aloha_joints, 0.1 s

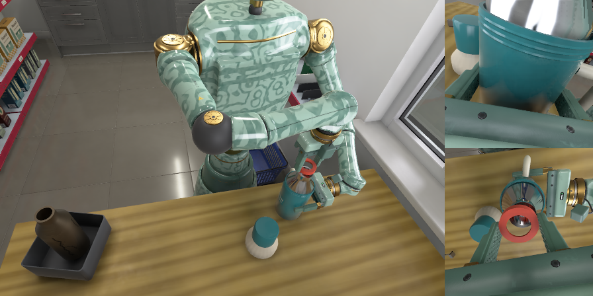R joints 93 6 -86 95 -130 116 -126, 399 38 259, -1 -1 -100, 7 100 -2, 53. L joints 30 26 -45 75 144 -83 105, 397 37 89, -21 -96 -17, -98 21 0, 93. Torso joints 379. Base. Camera 716 -397 817, -61 30 -73, 39 92 5
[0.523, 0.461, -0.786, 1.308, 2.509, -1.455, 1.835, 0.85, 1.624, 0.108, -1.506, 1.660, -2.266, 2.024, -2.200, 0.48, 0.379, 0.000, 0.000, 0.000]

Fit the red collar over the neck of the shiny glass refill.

[0.524, 0.462, -0.787, 1.310, 2.504, -1.453, 1.838, 0.79, 1.600, 0.093, -1.518, 1.643, -2.281, 1.995, -2.188, 0.39, 0.379, 0.000, 0.000, 0.000]
